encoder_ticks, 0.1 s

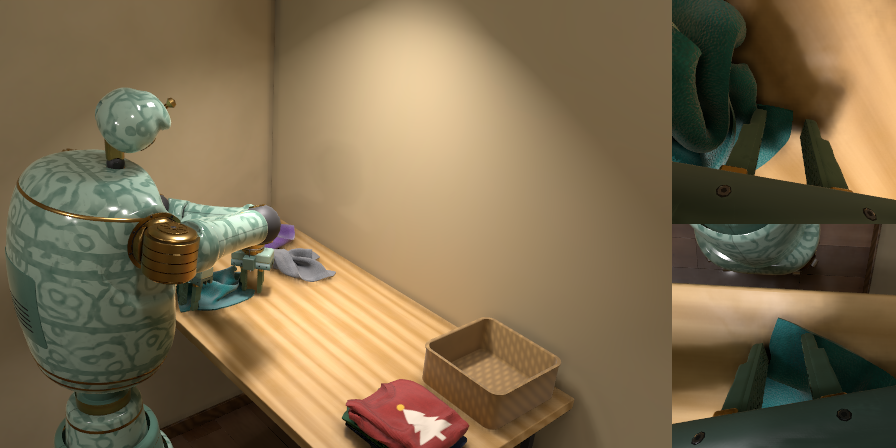R joints 89 -17 -115 82 117 -80 104, 300 130 18, -16 -4 -99, -28 96 1, 32. L joints 58 21 -65 88 93 -119 -43, 486 104 20, 0 1 -100, 65 -76 -1, 33. Torso joints 318. Base. Camera -485 -1358 1041, 59 69 -42, 77 -63 6
3060,1858,740,2976,3378,1142,3231,32,2711,2290,1313,3052,3109,695,1562,33,318,0,0,2048

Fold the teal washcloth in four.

3056,1858,737,2973,3374,1144,3229,32,2709,2289,1314,3049,3104,699,1557,33,318,0,0,2048
